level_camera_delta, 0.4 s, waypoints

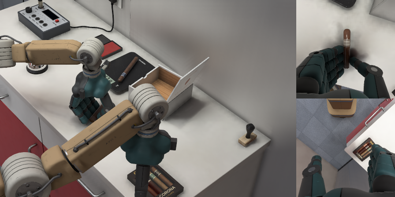R 32 1033 848, -2 100 0, 7 0 100, 156, tips 0 -96 181, 43 93 184, 14 93 184, -14 93 184, -43 93 184. L -137 1212 1283, 2 100 -1, 91 -2 -42, 17, tips 0 26 180, 43 -17 183, 14 -17 183, -14 -17 183, -43 -17 183. Camera 1239, 3 66 75, 100 -5 0

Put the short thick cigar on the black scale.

R500500500 L506459520513503493485t500493498i500503499m500503499r500503499l500503499
